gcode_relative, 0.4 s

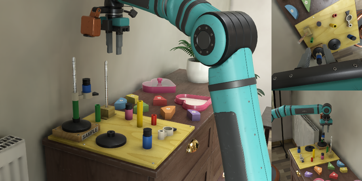R 784 -101 280, 0 0 -100, -99 -16 0, 36. Camera -212 608 493, 74 -61 -29, -63 -78 1

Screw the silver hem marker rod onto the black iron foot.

G91 G1 X41.5 Y-4.6 Z-14.0 A-0.2 B-0.2 C14.8 S36.1
